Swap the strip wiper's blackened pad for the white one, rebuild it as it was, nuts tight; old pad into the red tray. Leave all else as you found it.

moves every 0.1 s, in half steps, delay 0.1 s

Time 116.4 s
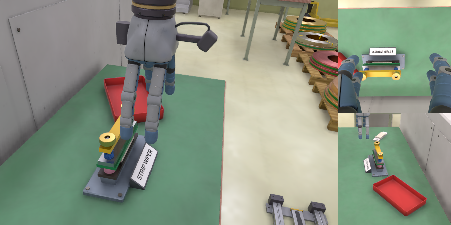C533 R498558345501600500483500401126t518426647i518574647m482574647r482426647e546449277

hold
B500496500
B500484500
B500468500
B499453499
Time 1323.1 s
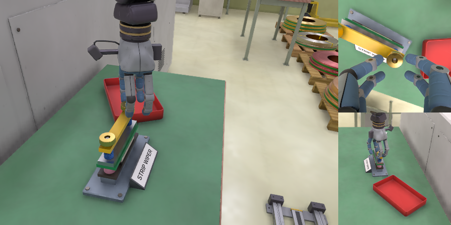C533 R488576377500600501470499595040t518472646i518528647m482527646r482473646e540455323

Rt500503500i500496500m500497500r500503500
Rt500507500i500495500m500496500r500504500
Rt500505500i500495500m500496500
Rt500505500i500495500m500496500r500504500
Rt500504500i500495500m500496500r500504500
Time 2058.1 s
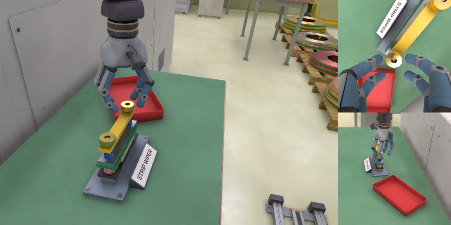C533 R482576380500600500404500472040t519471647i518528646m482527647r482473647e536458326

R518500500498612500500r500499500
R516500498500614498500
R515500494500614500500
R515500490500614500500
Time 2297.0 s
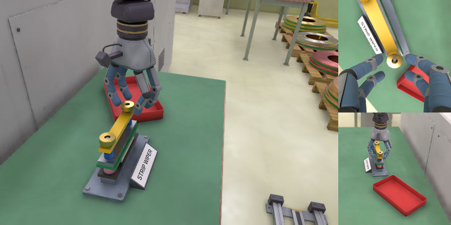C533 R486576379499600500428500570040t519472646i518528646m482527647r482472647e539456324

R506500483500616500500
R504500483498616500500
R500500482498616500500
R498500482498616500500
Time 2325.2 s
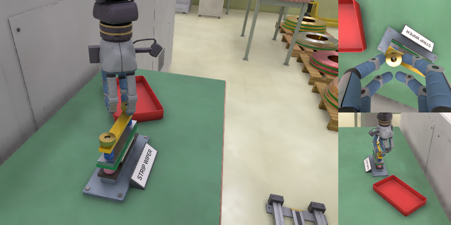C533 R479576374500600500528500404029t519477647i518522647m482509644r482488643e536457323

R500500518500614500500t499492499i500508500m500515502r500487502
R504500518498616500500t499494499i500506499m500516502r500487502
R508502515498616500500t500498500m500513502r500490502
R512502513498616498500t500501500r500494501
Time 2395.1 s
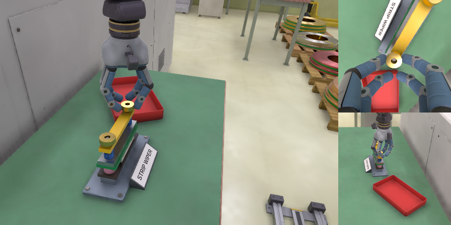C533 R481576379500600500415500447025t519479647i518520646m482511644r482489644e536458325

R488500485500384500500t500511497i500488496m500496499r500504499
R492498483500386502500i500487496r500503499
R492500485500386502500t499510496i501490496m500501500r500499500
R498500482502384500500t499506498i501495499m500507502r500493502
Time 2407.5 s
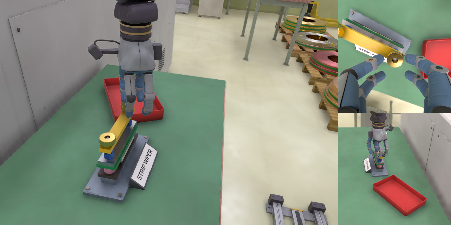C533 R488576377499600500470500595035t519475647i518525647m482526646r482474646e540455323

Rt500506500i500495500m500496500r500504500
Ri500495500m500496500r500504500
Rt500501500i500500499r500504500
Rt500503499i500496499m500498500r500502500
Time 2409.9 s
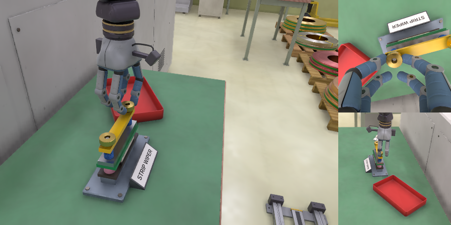C533 R479576377500600500477500403025t519480647i518520646m482512644r482488644e535458324

R498500482500386502500t499510497i501490497m500498500r500502500
R504500483500404502500t499511497i501490497
R505500489500428500500t499512496i501487496m500496499r500504499
R503500494500460500500i501487496
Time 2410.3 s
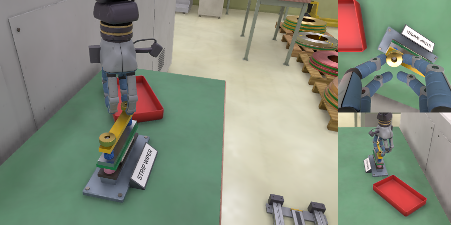C533 R479576374500600500542500409025t519479647i518520646m482511644r482488644e536457323

R502500496500484500500t500510497i501489497m500500499r500500499
Rt500507497i501493498m500504501r500495501
Rt500507498i501495499m500506502r500494502
R500500500500502500500t499505499i501497499m500504502r500496502
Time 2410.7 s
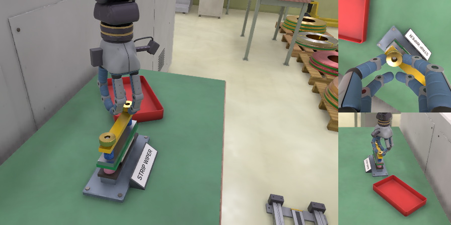C533 R480576373500600500558500419025t519480647i518520647m482510643r482488643e536457322

R500500500500506500500t500502500i500499500m500499500r500502500
R500500502500514500500t500501500i500500499m500496498r500504498
R498500504500528500500t500500499i500501500m500497498r500503498
R497500506500546500500t500500499m500499499r500501499
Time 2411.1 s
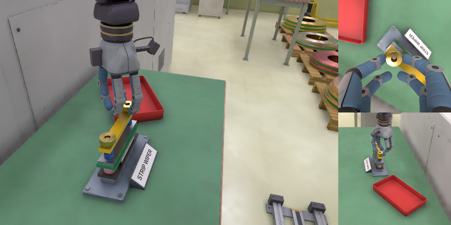C533 R479576373500600500553500415027t519478648i518521647m482511643r482489644e536457322

R497500510500574500500t500499500i500501500m500501500r500499500
R498500514498600500500t500497500i500503500m500503500r500497500
R500502518498614500500t500494500i500506500m500510502r500490502
R502500518498616500500t500493499i500507500m500514503r500487503
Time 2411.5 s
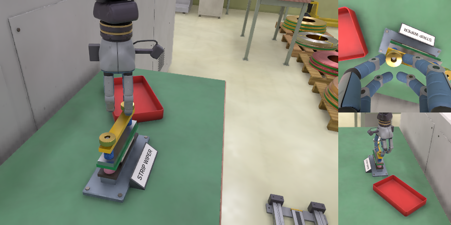C533 R479576376500600500500500400031t519476647i518523647m482512643r482488643e535458324

R506500515500616498500t500496499i500504500m500513503r500487503
R510500515498616498500t500499500m500509502r500491502
R514502513498616500500m500505501
R515500510500616500500m500503501
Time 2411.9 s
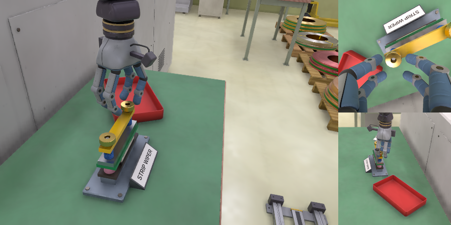C533 R480576379500600500427500432041t519471647i518528647m482525646r482474646e536458326

R515500506500616500500t499501500
R517500504500616500500r500499500
R518500500498616500500m500501500
R518500496498616500500
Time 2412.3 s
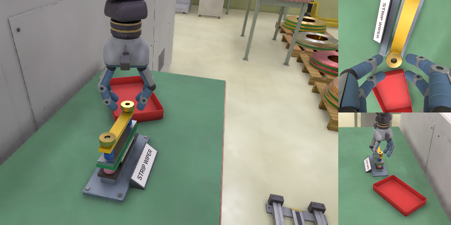C533 R484576380500600500400500506040t518472647i518528647m482527647r482473646e538457325

R515500494498616500500
R515500490500616498500
R511500487500616498500
R508500485500616500500
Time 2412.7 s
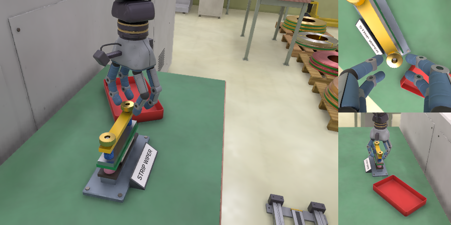C533 R487576379500600500436500577040t518472647i518528647m482528647r482472646e539456324

R506500483498616500500
R504500483498616500500
R498500482498616500500
R496500482500616500500
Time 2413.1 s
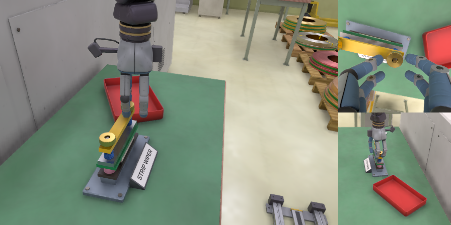C533 R488576376500600500501500600040t518472647i518528647m482528647r482472646e540455323

R492500485500616500500
R488500487500616500500
R485502490498616500500
R485502492498616500500
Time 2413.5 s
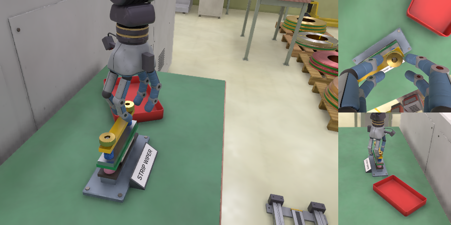C533 R486576372500600501580500560040t518472647i518528647m482528647r482472646e539455321

R483500494498616500500
R482498498498616500500
R482500502498616500500
R484502504500608498500
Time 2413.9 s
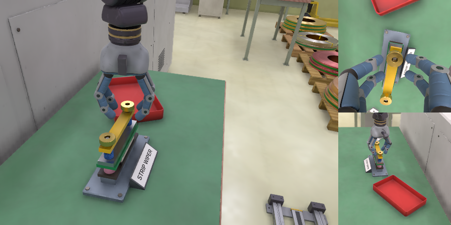C533 R483576371499600500600501493040t518472647i518528647m482528647r482472646e538455321

R490500503500570498500
R496500502500528500500
hold
R500502500500500500500
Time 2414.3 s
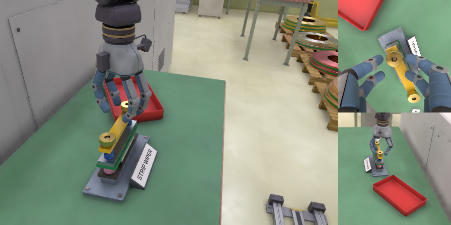C533 R481576372500600500583500445040t518472647i518528647m482528647r482472646e537456322

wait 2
Rt500503500i500498500m500498500r500502500
Rt500506500i500495500m500495500r500505500
Ri500495500
Rt500506500i500495500m500495500r500505500
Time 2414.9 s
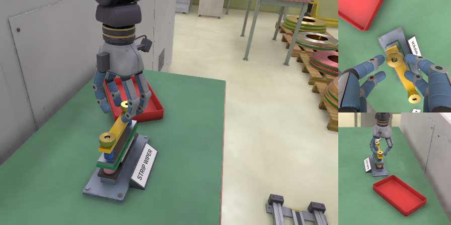C533 R481577372500600500583500445032t518477647i518525647m482525647r482476646e537456322

Rt500505500i500495500m500495500r500505500
Ri500495500m500495500r500505500
Rt500504499i500496499m500496499r500503499
Rt500508497i500490497m500491497r500508497
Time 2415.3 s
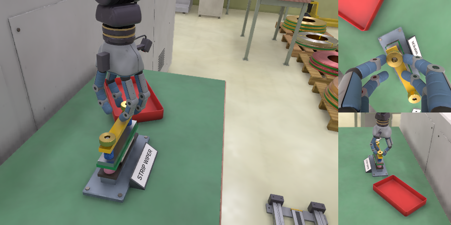C533 R481576372500600500583500445027t518479647i518522647m482519647r482481646e537456322

Rt500512495i500484494m500486495r500513495
R502500498500490500500m500488495
R504498498500478500500t500514495i500482493m500490496r500510496
R506498497500460500500t500513496i500483495m500496499r500504499
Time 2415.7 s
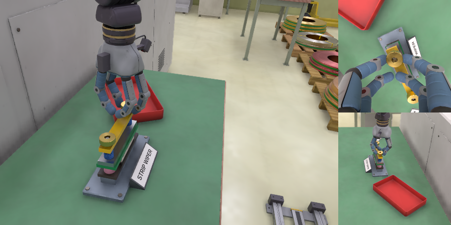C533 R481577372500600500587500451024t518480647i518520646m482507642r482493642e537456321

R510498497500440500500t500512496i500485495m500499500r500501500
R514498496500414500500t500511497i500486496m500501501r500499501
R516498498502394500500t500509497i500489496m500503501r500497501
R518500502502384500500t499508497i500491497m500506502r500495502
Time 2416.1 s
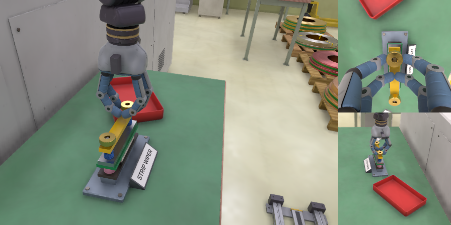C533 R483576371500600500600500504024t519480647i518521647m482507642r482492643e538455321

R517500504502380500500t499506498i500493498m500507502r500494502
R515500508500380500500t499505498i500494498m500507502r500494502
R513500511500382500500t499506498i501492498m500503501r500497501
R510500517500382502500t500507498i501488497m500498500r500502500
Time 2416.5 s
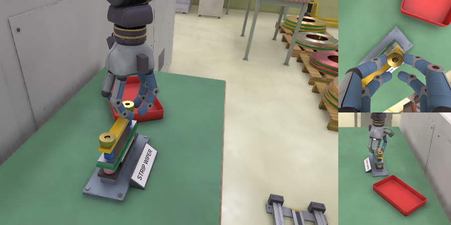C533 R487576373500600500565500576026t518480647i518522647m482515645r482486645e540455321

R508500517500380502500t500510497i501484495m500493498r500507498
R504500518502380500500t500512496i501483494m500491497r500509497
R500500518502382500500t500511496i501485495m500495498r500505498
R500500516502382500500t499508497i501489496m500501500r500499500
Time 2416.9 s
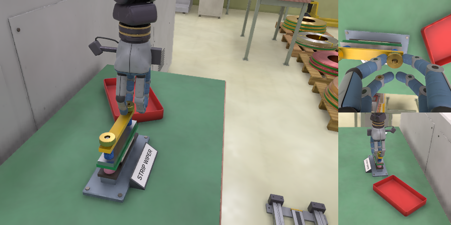C533 R487576376500600500488500599024t520481647i518521647m482507642r482493643e540455323

R498500516500380500500t499506498i501491498m500505502r500495502
R490500515502380500500t499505498i501493498m500507502r500493502
R489500513502382500500i501494498m500506502r500493502
R485500510502382500500t499505499i502495499
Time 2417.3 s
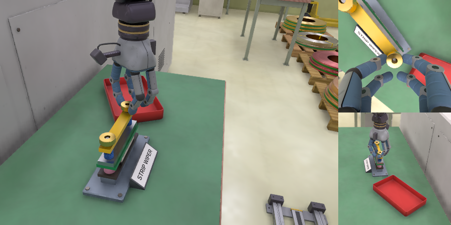C533 R486576379500600500425500566025t519480647i518521647m482512644r482488644e539456324

R483498508500380500500t499508498i502491497m500499500r500501500
R480498504500380500500t499510497i502486496m500494498r500506498
R482500498502382500500t499512496i502485495m500492497r500508497
R482500498502382502500t499511496i502487496m500494498r500506498
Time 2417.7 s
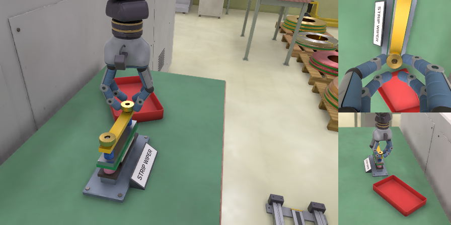C533 R482576380500600500402500480024t519480647i518520646m482510643r482490643e537458326

R483500492502382500500t499510497i502489497m500499500r500501500
R485500492502380502500t499508498i502492498m500504502r500496502
R486500485500380500500t499506498i502494498m500506502r500494502
R490500483500382500500t499506498i502495498m500507502r500494502
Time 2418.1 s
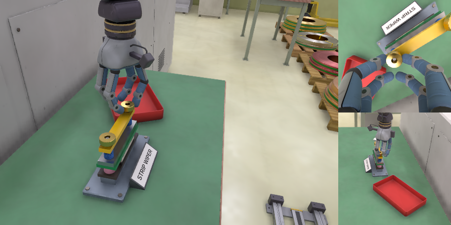C533 R480576378500600500440500420024t519480647i518520647m482510644r482490644e536458325

R490500483502382500500t499505499i502496499m500506502r500495502
R498498482502382502500i502497499r500496501
R502500482500384502500t500508498i502493498m500499500r500501500
R504500483500404500500i502493498
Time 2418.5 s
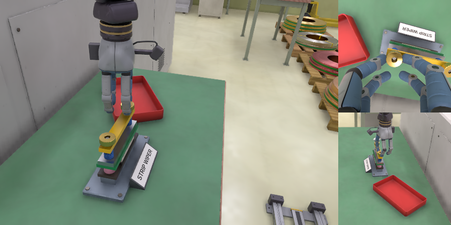C533 R479576375500600500528500404025t519479648i518521647m482516646r482484645e536457323

R503500488500428500500t500506497i502494498m500499499r500501499
R501500492500460500500t499506498i502495499m500501500r500499500
Rt499505498i502496499m500503501r500497501
Rt499507498i502494498m500499500r500500501
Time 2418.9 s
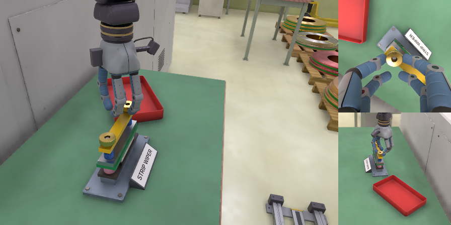C533 R479576373500600500558500419025t519479647i518521647m482515645r482485645e536457322

Rt499511496i502489496m500494498r500506498
Rt500508497i502491497m500495498r500505498
R500500500500506500500t500503499i501497499m500499500r500500499
R500500502500514500500t500499500i500501500m500505501r500496501
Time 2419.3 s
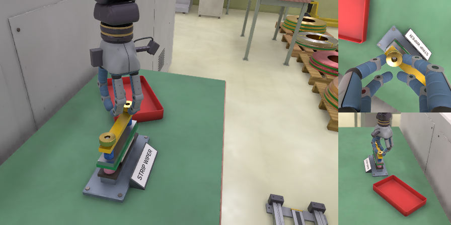C533 R479576373500600500558500419024t519480647i518520646m482511644r482489644e536457322

R498498504500530500500t500499500r500495501
R497500506500546500500t500499500i500502500m500505501r500496501
R497500510500572500500t500499500i500502500m500503501r500496501
R498500514498594500500t500497500i500504500m500504501r500495501
